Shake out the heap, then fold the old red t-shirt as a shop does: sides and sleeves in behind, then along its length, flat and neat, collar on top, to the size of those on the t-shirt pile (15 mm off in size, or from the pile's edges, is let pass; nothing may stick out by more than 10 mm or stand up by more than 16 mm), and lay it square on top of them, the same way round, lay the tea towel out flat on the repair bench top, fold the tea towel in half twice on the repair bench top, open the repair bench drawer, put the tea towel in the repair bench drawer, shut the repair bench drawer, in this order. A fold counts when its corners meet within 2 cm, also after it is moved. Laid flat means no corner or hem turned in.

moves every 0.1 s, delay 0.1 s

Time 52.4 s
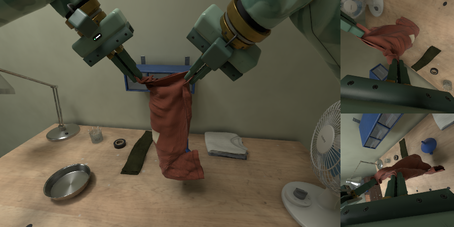C527 R508520333458570558575563480003e585530290 L479523340552581527415553504004e396513292 E508527

R509489497487513503500 L503506494504509497500
R508490497487513503500 L502505495504509497508
R506493497488512504500 L501503497503509497500
R505495498490510503500 L500502498503508497514
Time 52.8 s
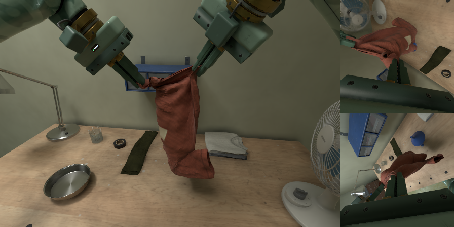C527 R512515332464579550566559454003e582522288 L481526338560576524420557519004e393519293 E508527

R504496499494506501500 L500501499
L500500499500501500515
R500498498500501500500
R501498499 L501499499500500500508
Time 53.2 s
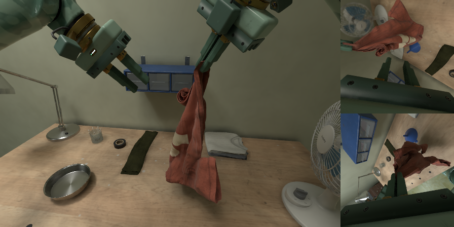C527 R513514331466583545559556442003e581519287 L481526338564574521423558526033e392522293 E508527

R501497499500501501500 L500499499501501499500
R501497499499502502500 L499499499
R502496498498504503500 L497499499502502499500
R502495498497505504500 L496499499502503499500
